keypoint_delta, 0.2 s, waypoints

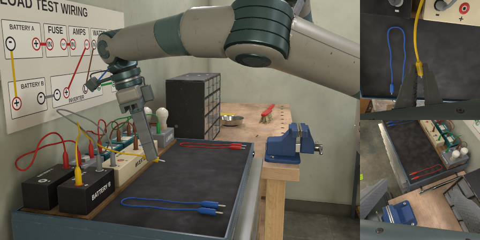R 348 -83 1369, -46 76 -45, -69 0 72, 128. L -71 244 804, 27 96 0, 1 0 100, 11. Base. Camera 344, 0 20 98, 100 1 0

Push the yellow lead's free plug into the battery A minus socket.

R500500500 L489440489443509487437508509 B500500500
